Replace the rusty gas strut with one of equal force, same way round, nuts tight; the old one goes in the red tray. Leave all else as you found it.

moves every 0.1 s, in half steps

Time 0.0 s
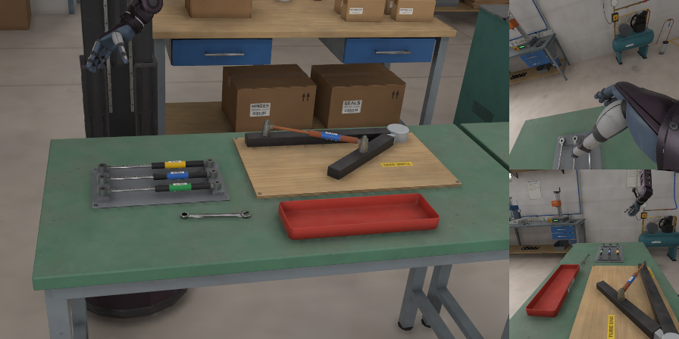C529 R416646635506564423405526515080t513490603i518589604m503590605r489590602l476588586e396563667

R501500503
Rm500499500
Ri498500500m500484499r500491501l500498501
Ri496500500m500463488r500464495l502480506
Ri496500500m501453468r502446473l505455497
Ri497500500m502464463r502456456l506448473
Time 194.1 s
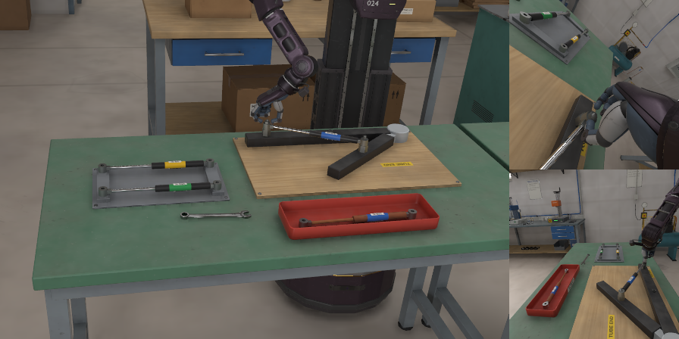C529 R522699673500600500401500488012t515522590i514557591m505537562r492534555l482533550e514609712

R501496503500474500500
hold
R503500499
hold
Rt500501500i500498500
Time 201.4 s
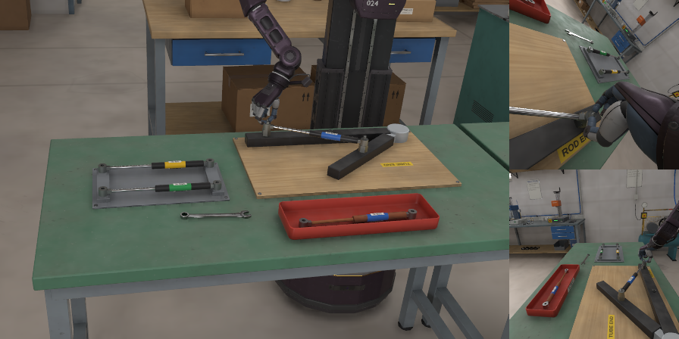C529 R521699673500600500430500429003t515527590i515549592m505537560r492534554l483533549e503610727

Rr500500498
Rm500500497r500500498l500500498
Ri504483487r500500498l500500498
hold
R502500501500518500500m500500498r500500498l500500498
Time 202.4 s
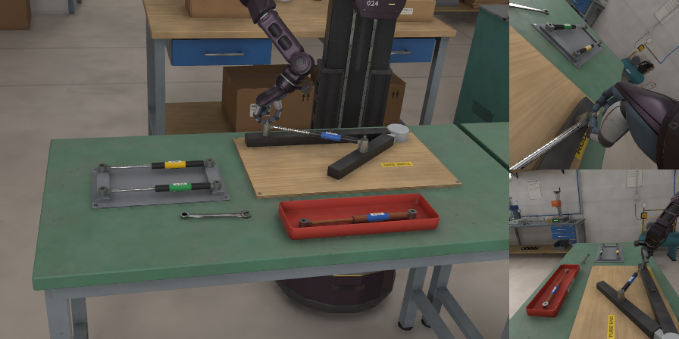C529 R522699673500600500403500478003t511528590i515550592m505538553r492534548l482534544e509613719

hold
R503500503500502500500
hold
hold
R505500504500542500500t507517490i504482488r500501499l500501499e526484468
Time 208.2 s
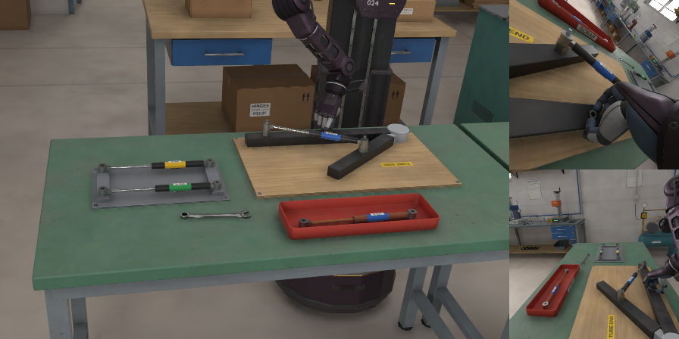C529 R570708684500600500460500408006t514526591i515553591m505536562r492534555l483533550e534616699

Rt500502500
Rt500497500
Rt500501499i500498499
Rt501504497i501495497m500500497r500500497l500500498
Rt501508496i501493496
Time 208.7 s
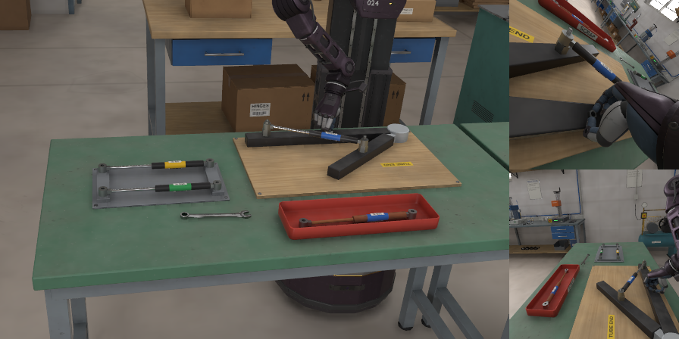C529 R570709684500600500460500408003t515527589i516549590m505536561r492534554l482533549e534616699

Rt501507497l500500498
Ri501493498m500500497r499500498l500500498
Rr499500498
Rt500507497i501492497m500500497r500500498l500500498
Rt500508497m500500497r500500498
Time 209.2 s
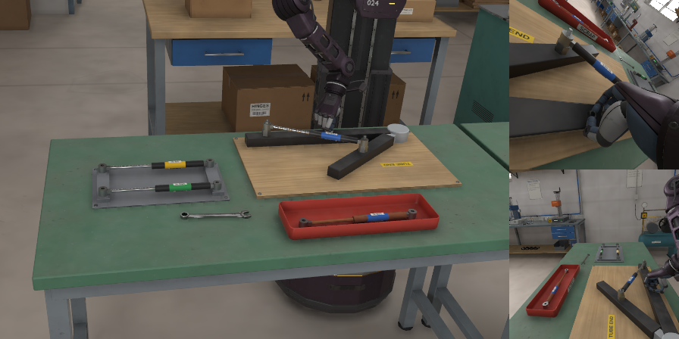C529 R570709684500600500460500408003t515527590i515549591m505537556r492534551l482533546e534616699

hold
R502498501m500500498r500500498l500501498
R502486501
R502468501
R502444501m500501499r500501499l500501499
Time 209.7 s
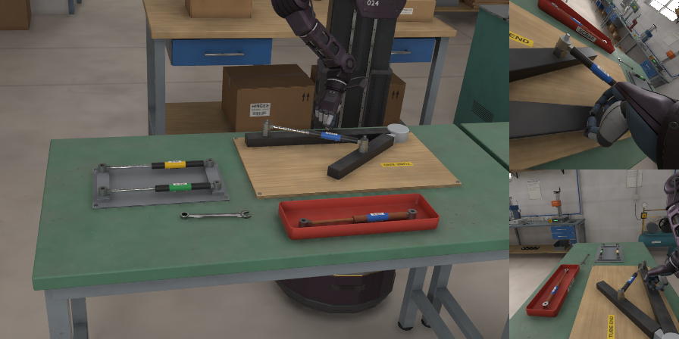C529 R570705684500600500460500408002t514527590i515549591m505537554r492534549l482534544e533614699

R503428497500496500500
R515426482500480500500
R527436464500460500500e472452514
R538462449500442500500m500500499r500501499
R543484440500432500500
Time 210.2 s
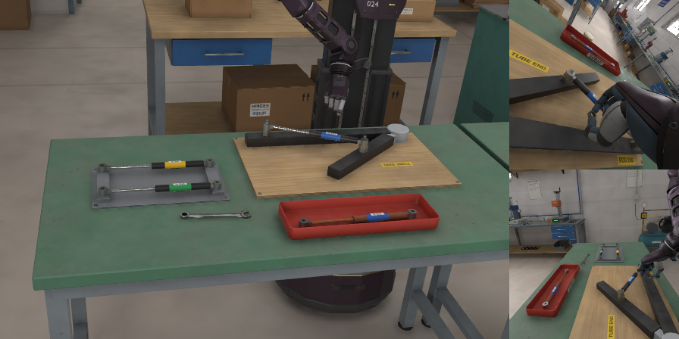C529 R575691676500600501489501401003t514527590i515549591m505538553r492535548l482535543e528602701

R545498435500428500500
R547502436500428500500
R545502439500430500500
R543502440498434499500
R537502449498442499500e490536502
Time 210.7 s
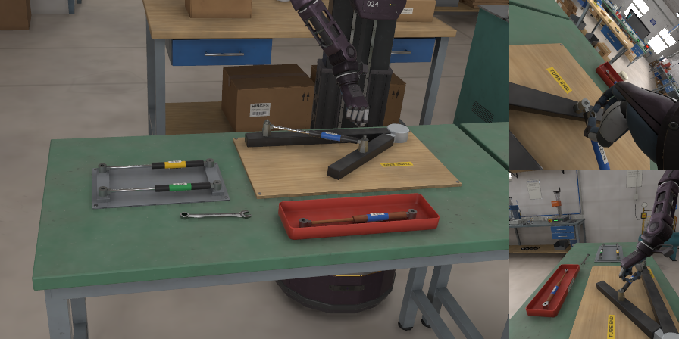C529 R586691660499600500547500411003t514527590i515549591m505537552r492535547l482535543e533596698

R532500458500452500500
R520500470501464498500
R518498480498474499500
R513498491498486499500t502508497i502492495r499501500
hold
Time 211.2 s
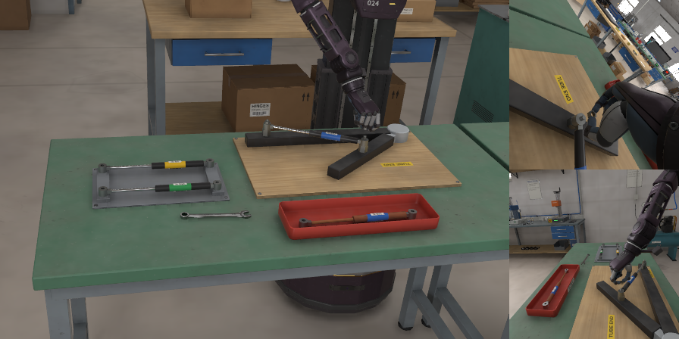C529 R590691654500600500567500425003t514527590i516549591m505537552r491536547l482535543e536599696

hold
hold
hold
R504512502
R504524500
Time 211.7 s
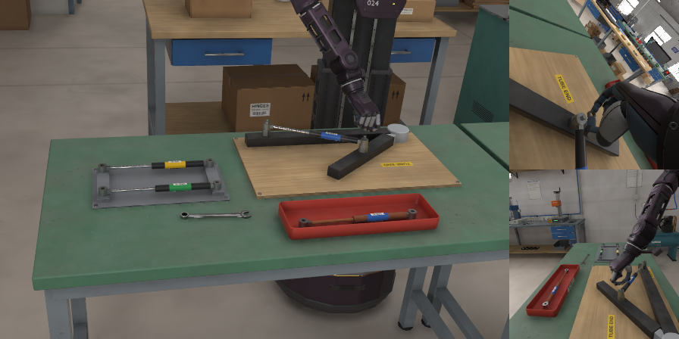C529 R590693654500600500567500425003t515527590i516549591m505537552r491536547l482535543e536599696

R504526502
R502518501e491528505
R501510503e489524506
R498504504e489518506
R499502502e494508504
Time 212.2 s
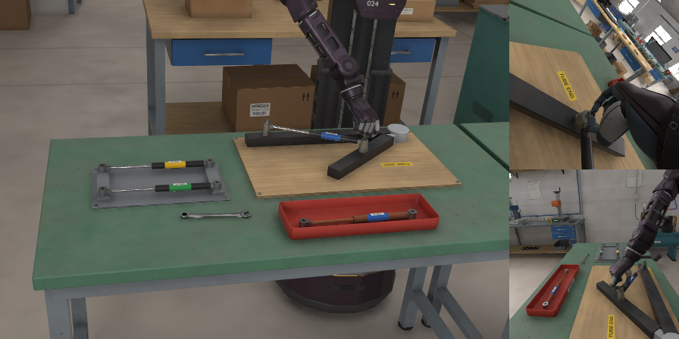C529 R590696654500600500567500425003t515527590i516549591m505537552r491536547l482535543e535605697

Re494506504
R504500500
R504502500
R505502502e497510503
R502502505e494512504
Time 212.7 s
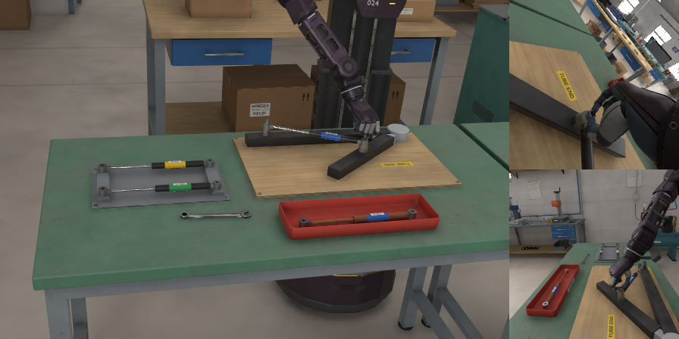C529 R591697654500600500567500425003t515527590i516548591m505537552r491536547l482535543e534607697

Re491508505
R499502502
R501504503e494512504
R501504503500508500500e487520509
R502504505502550501500e477552521
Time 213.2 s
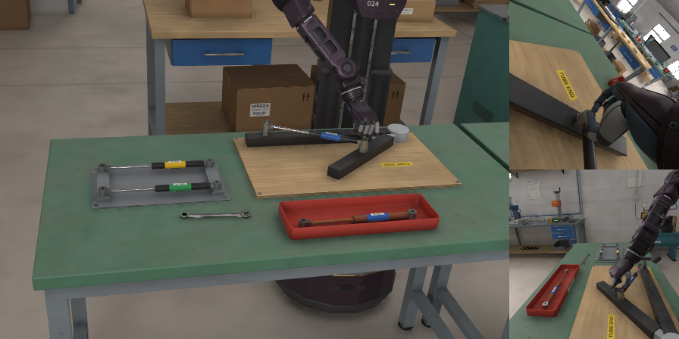C529 R590698654500600500563500422003t515527590i516549591m505537552r491536547l482535543e532610698

R500502504500596500500
R499500506500624500500e514570508
R502500505498632499500e550550487
R504500506499630502500e585512464
R505500504499632502500e610478451
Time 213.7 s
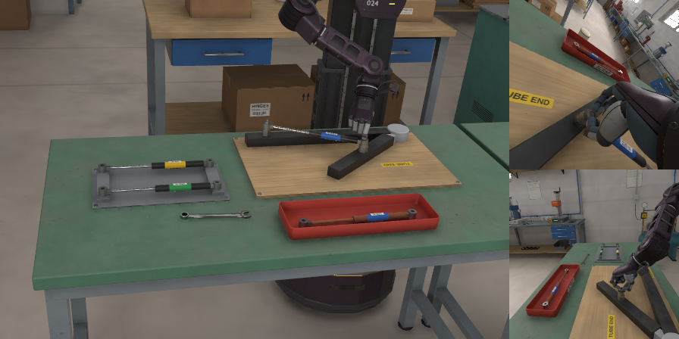C529 R590698655501600501465501406003t515528590i516549591m505537552r491536547l482535543e539622698

R505500504499632502500e633454448
R505498502498632504500e639444460
R504496502498632504500e641450474
R504496500498622504500e620472491
R505494498497582501500e578490498
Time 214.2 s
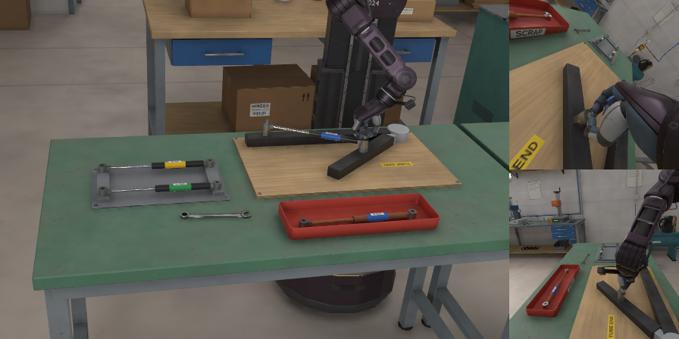C529 R591698656500600501401500486002t514528590i516548591m505537552r491536547l482535543e570612690

hold
R501496498500508500500
hold
hold
R501494498497494501500t501504499i500496498
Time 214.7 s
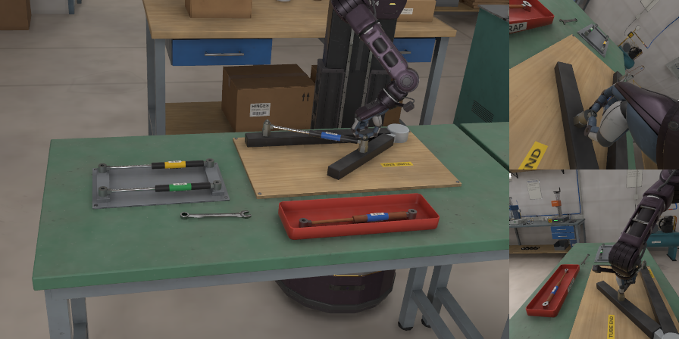C529 R591698656500600501400500493002t514528590i516548591m505537552r491536547l482535543e574612690

R502494496497482501500t500499500i500499500
R500494496498442499500t500498500i500502500
R497496497500402500500t500495501i500504499e452464496
R498498499502378501500t500494501i499507499m500499502r500500501l500500501e426472499
R497500501500376500500t501494501m500499506r500500503l501498504e403496506
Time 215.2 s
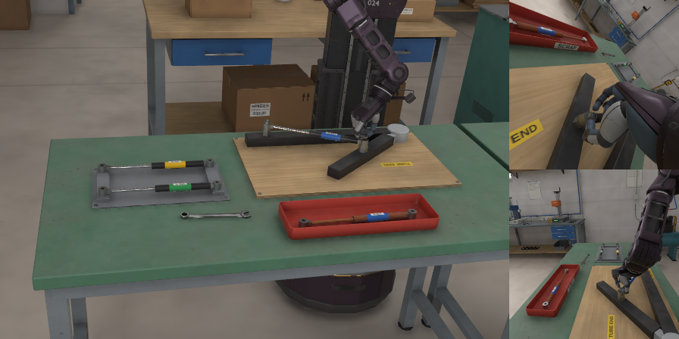C529 R590698655499600501427500432011t513522591i516554591m505537553r491536548l481535544e566606689

R500500500501374498500t501497499m500498506r500499504l500499503e377520519
R502500501501374498500t501501499i499502501m500499506r500498506l501498504e362538534
R501498498499374497500m500501504l500499503e370538544
R501498498499374497500t500505500i500496501m500501504r500499504l501499503e385534551
R501498498498372499500t500505500i500495500e417520542
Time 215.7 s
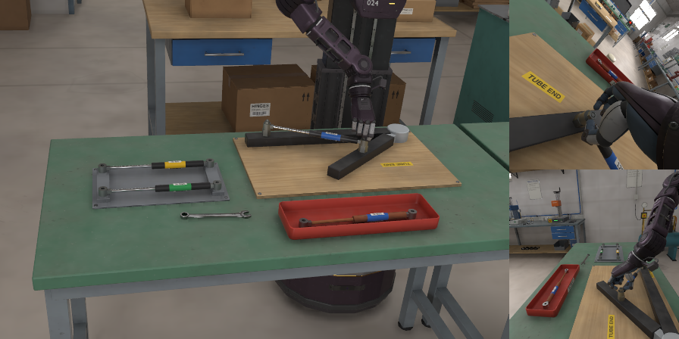C529 R590698654500600501526501403010t514523591i515555592m505536562r491534555l482533549e536613697

R501500498498380499500i500495500
R503498497499420497500i500495500l500500501e494470499
R502496496499468497500t500502500i500495500
Rt500502500
Rt500499499i500498499
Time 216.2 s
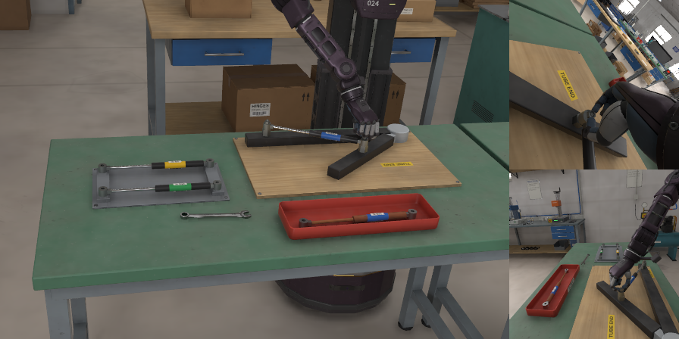C529 R590698654500600500567500425004t514526591i515549593m505536563r491534556l482532550e532610699

Rt500502498i501496497m500500498r500500498l500501499
R503500503500526500500t501506497i502493495m500500497l501500498e492522507
R502500505500574500500t501507497i502492495r500500497
R499498506499612502500t501507497i501492496m500500497l501500498e500570515
R499498506497630501500m500500497r500500498l501500498
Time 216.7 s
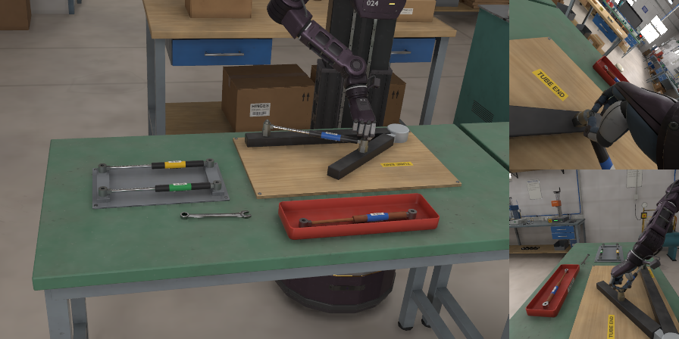C529 R590698654500600501520501402002t514527589i515549591m506536559r491534553l482533548e531619701

R502498505497632501500i501491496r500500498e566530475
R504500506500632500500m500500497r500500498l500500498e597494456
R505500504500632500500r500500498l500500498e623462446
R505500504499632502500e639442451
R505498502498630504500m500500498r500501498l500501498e645444465
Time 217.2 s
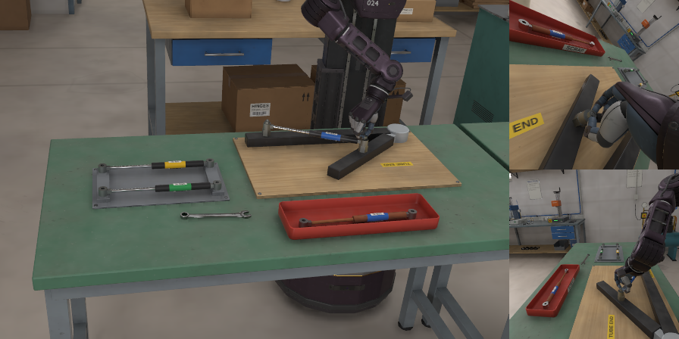C529 R590698656501600501421501439002t514527589i515548591m506536555r492534550l482533545e554617692

R504496502500630504500e635460482
R504496500499604502500t501504499i501496498m500500499r500500499e601478495
R503496497499548502500t501500500i500499500m500500501r500499501l500499501
R502496496500482500500t500498500i500502500l500499501
R499496497500424500500t500495501i499504499
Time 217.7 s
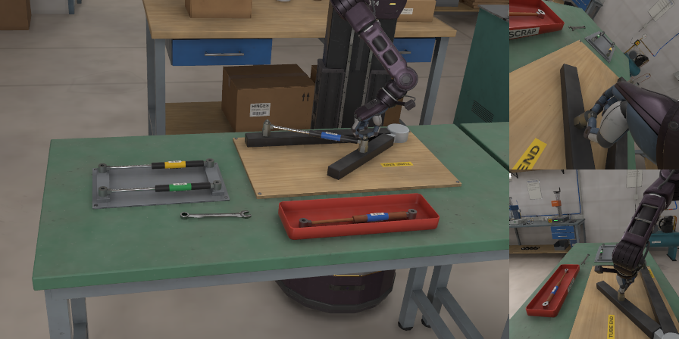C529 R591698655500600500403500477004t513526590i515549592m506536555r492533550l482533545e573610690

R498498499500390500500t500493501i499508499m500500502r500500502l500500501e433472498
R499498502500376500500t500493501m500500504l501499502e409486502
R499500502501374498500t501499500m500500505r500499502l501499502e389508511
R502500501501374498500t501502500m500500505r500500502l501500501e369524526
R503500499499374497500r500500502l500500501e363540541
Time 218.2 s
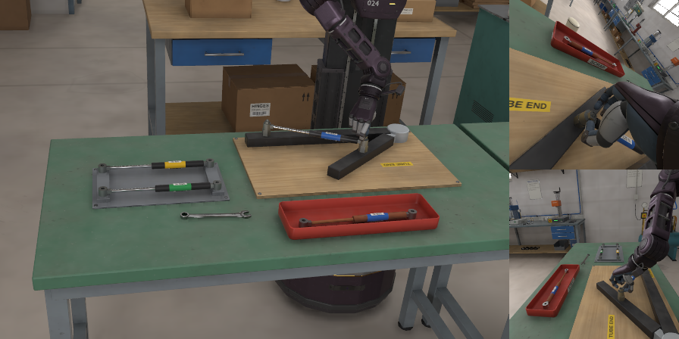C529 R590698655500600502473501404013t514521590i514557591m506536561r492533552l482532547e551608691

R501498498498372499500l500500501e374540550
R499498497498374499500t500505500i500495500m500500501r500501503l500501503e402528548
R501500498500374500500e440500530
R502500496499400497500
R502496495497446497500i500495500l500500501
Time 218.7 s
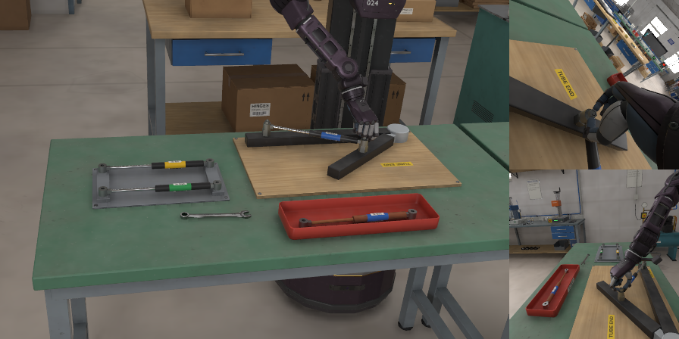C529 R590698654500600500564501424006t514526591i515552592m506536562r492534556l482533550e532612699

Rt500501500
Rt500497500i500499500
Rt501501498i501498498m500500499r500500499l500500499
R501500503500508500500t501505497i501495496m500500498r500500497l501500498
R502500505502550501500t501508497i501493496m500500497e481542518
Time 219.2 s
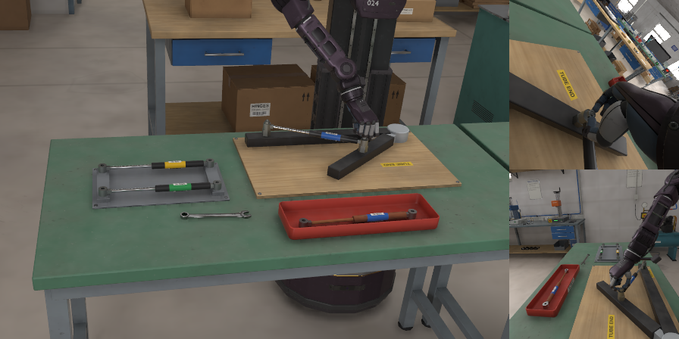C529 R590698654500600500563500423003t515527589i515549590m506536561r492534554l482533549e532610699

R499498506500596500500t500506498m500500497l501500498
R499498506498626499500t501507498i501493497m500500497r500500498l501500498e514568508
R500498504497630501500m500500497r500500498
R504500506499632502500i501492497r500500498l500500498e585514464
R505500504500632500500m500500497r500500498l500500498e611478449
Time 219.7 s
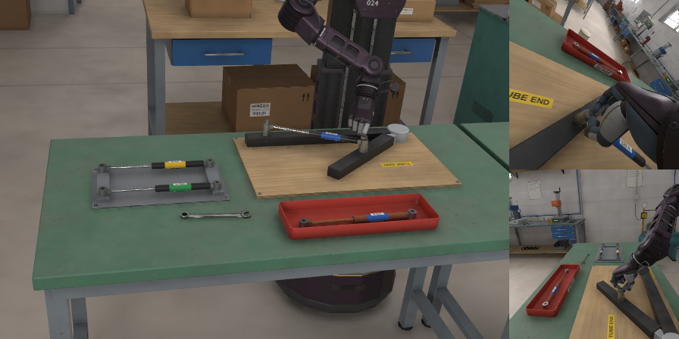C529 R590698655501600501464501407002t514528590i515549591m506536556r492534551l483533546e538623698

R505500504499632502500r500500498e635444445
R505500502498630504500m500500498r500500498l500500498e644440458
R504498502500632504500e641452474
R504496500499624502500t501505498i501494497m500501499e619476490
R503496499499578502500t500502499i500498499m500501500l500500501e575484499
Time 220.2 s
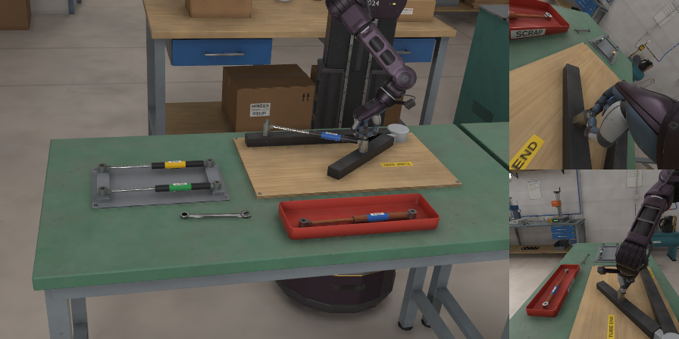C529 R591698656500600500401500485003t513527590i515549591m506537554r492534549l482533544e570612690

R503496497497520501500t500499500i500501500m500500501r500500501
R499498497500452500500t501497500i500503500
R498500499500404500500t500495500i499505500e453468496
R497498501500378500500t501494501i499507500m500500503r500500502l500500501e424478498
R499498502500372500500t500494501m500500505l501499502e398494506
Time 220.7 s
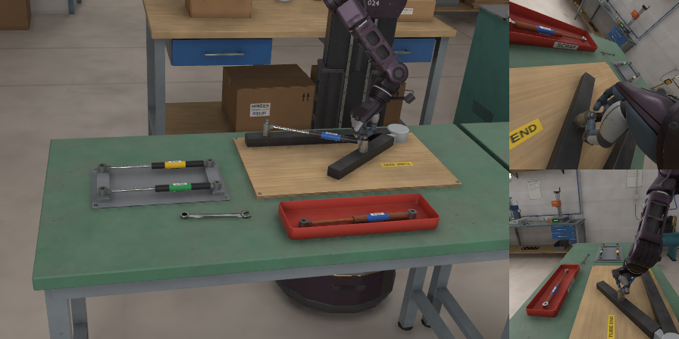C529 R590698655500600500427500432012t514521590i514555592m506537556r492534551l482533546e566606689

R500498500501372498500t501499501m500500505l500500504e373520519
R502500501501374498500m500500504r500500502e361542536
R501500498498374499500t500502500m499500503e367540545
R499498497498374499500t500505500i500495500r500500503l500500502e390532549
R501500498500374500500t500505500m500500501e420518541
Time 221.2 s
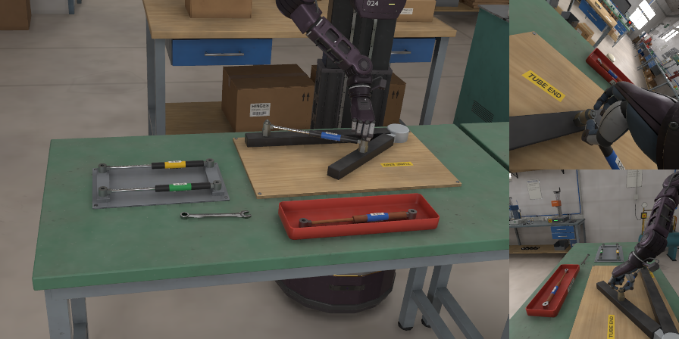C529 R590698655499600501526501404010t514523591i514555592m505536562r492534554l482533550e536613697

R502498496499380497500i501495500
R502498496497422497500i501495500
R502496496t500502500i500499500
R503498499500494500500i500501500
Rt500503500
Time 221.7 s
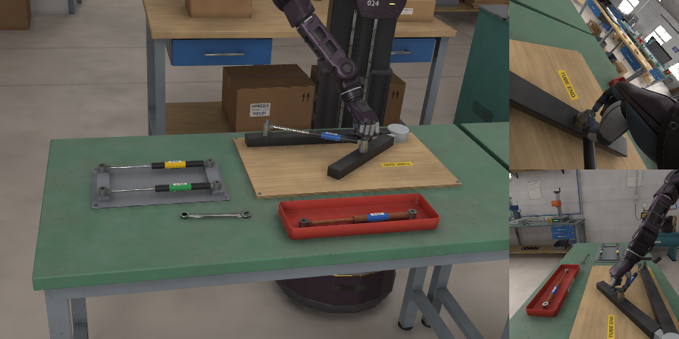C529 R590698654500600500567500425005t514527591i515552592m506536562r492534555l482533550e533609698

Rt500499499i500497499
Rt501503497i501493497m500500499r500500499l500500498
Rt501505496i502491496m500500497r500500497l501500498
R501500503500506500500t501506497i502492496
R502500505500544500500t501507498i501492497m500500497l501501498
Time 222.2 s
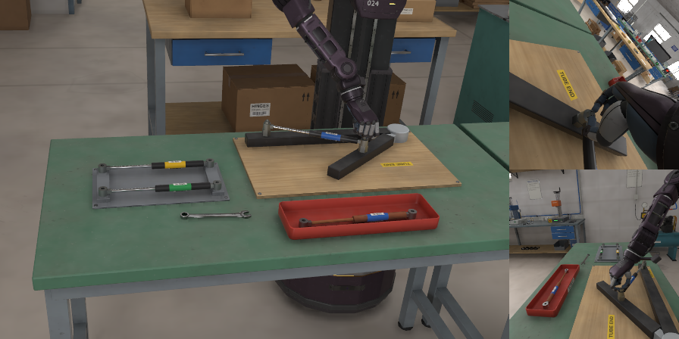C529 R590698654500600500564500423002t515528589i516549591m506536559r492534552l483533548e533610698

R499500506500592500500m500500497r500500498
R499500506500624500500r500500498l500500498
R500500504500630500500t501507497m500500497r500500498l500500498e546554490
R504502506500632500500i502492495r499500498e582516465
R505502504499632502500e611480449
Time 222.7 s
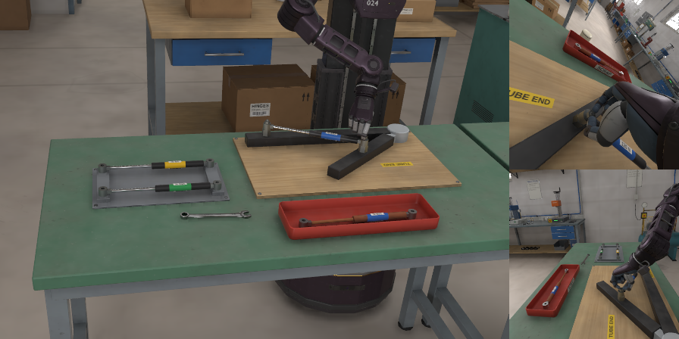C529 R590698655501600501467501406002t514528590i516549592m506536555r492534550l482533546e538622698

R505502504498630504500m500500498r500501498l500500498e631456448
R505500502498632504500e645440456
R504498502498634504500e642448472
R504498500499626502500t502506498i501494497m500501499l500501499e624470488
R505498498499582502500t501502499i500498499m500501500l500501500e580488499
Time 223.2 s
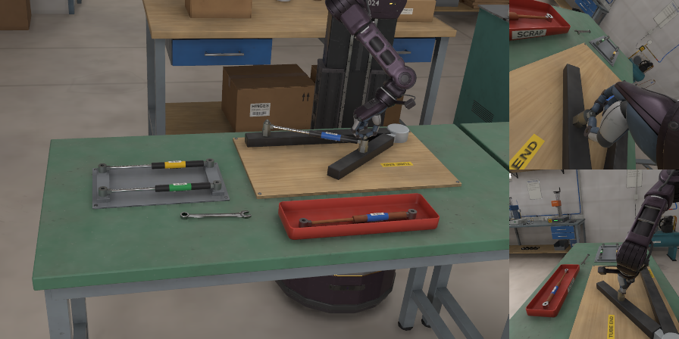C529 R591698656500600500401500484003t514527590i516549591m506537553r492535548l482534544e570612690

R503496497500524500500t500499500i500501500m500500501l500500501
R499498497500458500500t500497501i499503500
R496500498500408500500t500494501i500505500e456472495
R497500501500380500500t500493501i499507500m500499503r500500502l500500501e428476498
R499498502500374500500i499505500m500500505r500499505l500500503e405490505
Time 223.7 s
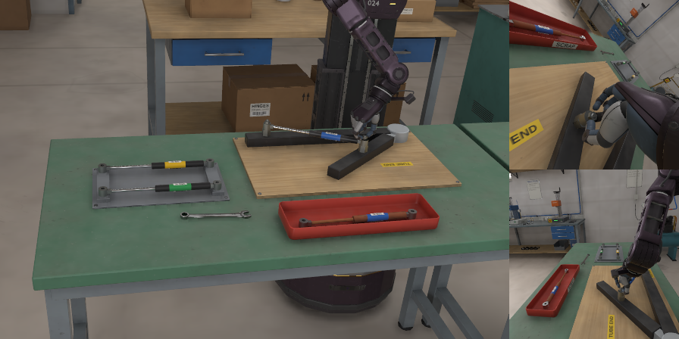C529 R590698655500600501426500433012t513521591i516555591m506536556r492534549l482534545e566607689

R500498500501374498500t501499500m500500505e382514517
R502500501501374498500t501502500m500500505e364536533
R501500498498374499500r499500503l501499503e365544546
R499498497498374499500t501505500i500495500e388534548
R499498497498374499500t500505500r500500502e415518543
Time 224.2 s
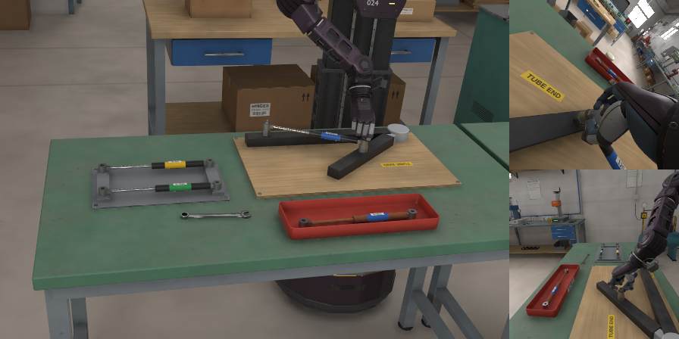C529 R590698655499600501525501403009t515523591i515555592m506536562r491534555l482533549e537613697

R503500499499378497500i500495500l500500501e459486519
R502498496499418497500i501495500
R502496496499462497500i500499500
Rt500502500i500501500
Rt500503500
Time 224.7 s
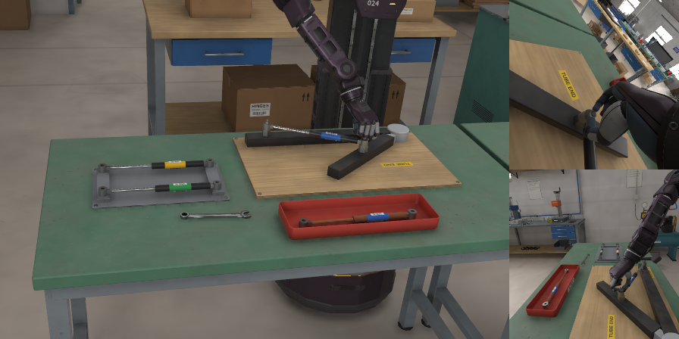C529 R590698654500600500567500426004t514527591i515552592m506536562r492534555l482533550e533609698

R500498500
Rt500499499i500499499
R502500501499506502500t501502498i501495498r500500499l500500499
R503500503499546502500t501506497i501492497m500500498r500500498l500500498
R500500504500592500500t501508496i501492496m500500497r500500497l501500498
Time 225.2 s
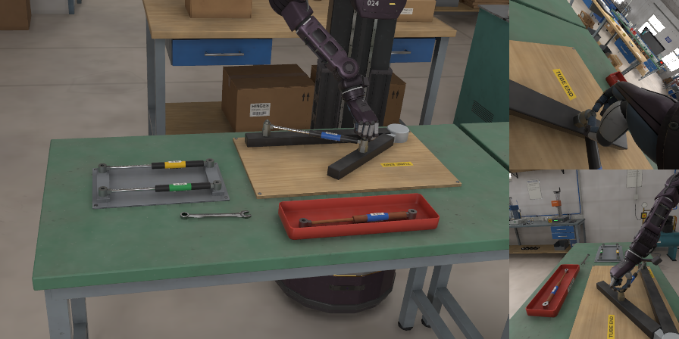C529 R590698654500600501551501414002t514528590i515550591m506536561r492534554l482533549e531612699

R498498504500622500500i501494497l501500498e510572511
R501498503498630499500i501493497m500500497r500500498l501500498e547550488
R505500504497632501500m500500497r500500498e582516465
R505500504499632502500t501508497r500500498l500500498e607482452
R505500502501630503500m500500497r500500498l500500498e631454448
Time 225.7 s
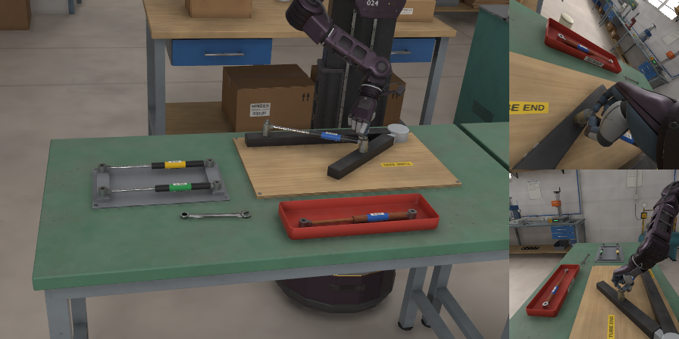C529 R590698655501600501447501416002t514528590i515550591m506536556r492533551l483533546e544621696

R504500502499630502500e641442456
R503498499498632504500m500500498r500500498l500501498e640452472
R503498499498626504500t502507497i501494497e623468490
R503496497499582502500t501503499i500498499r500501500l501500500
R502496496500524500500t500499500i500501500m500500501r500500501l500499501e531490499
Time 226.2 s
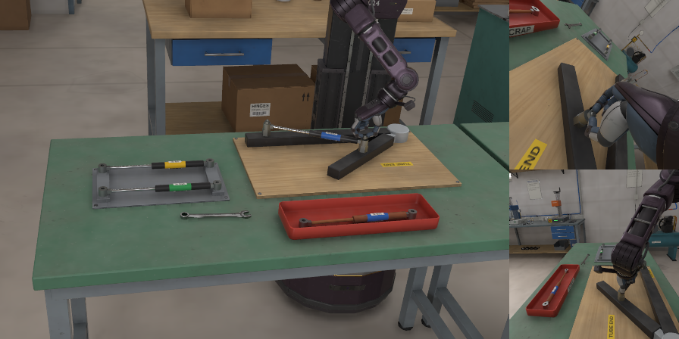C529 R591698656500600500401500489002t513528590i515550591m506536554r492534549l483533544e573612690

R497498497500458500500t500497500i499503500
R496498498500408500500t500495500i499505500e456470495
R498498499500382500500t501494501i499506500m500500503r500500502l500500502e426474499
R497500501500376500500t501495501m500500505e403492506
R500500500501372498500t502498500m500500505r499500504l500500502e382514517
